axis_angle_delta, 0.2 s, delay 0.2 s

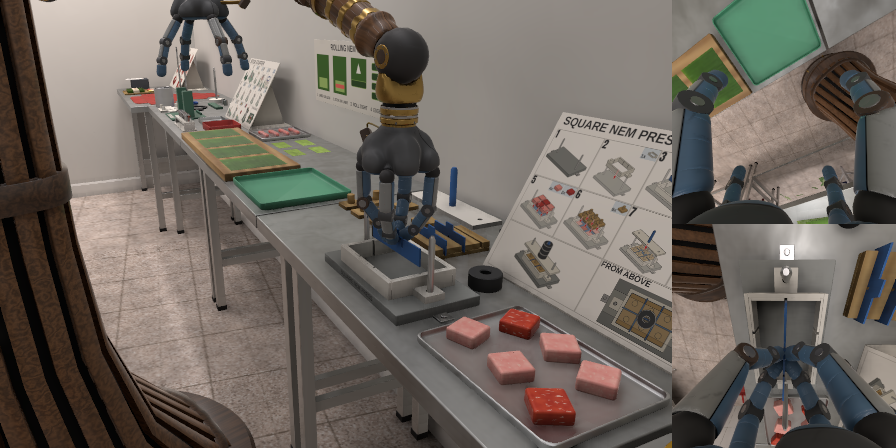R 398 -426 90, -3 1 -100, 49 -87 -2, 4, tips 0 -11 178, 12 1 178, 0 13 177, -12 0 177. L 425 252 325, 0 0 -100, 0 -100 0, 195, tips 0 110 179, 110 0 179, 0 -110 179, -110 0 179. Base. Camera -236 -1057 424, 59 73 -34, 77 -63 -2

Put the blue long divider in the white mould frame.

right position: 0.0 0.0 -0.5; rotation: 0.86 -0.30 0.40 0.5; gripper: 0.0; thumb: 0.0 0.9 -0.5; index: -1.5 -0.4 -0.9; middle: -0.2 -1.2 -0.7; ring: 1.2 0.0 -0.7
left position: 0.0 0.0 0.0; rotation: 0.66 -0.74 0.13 0.1
base: 0.0 0.0 0.0
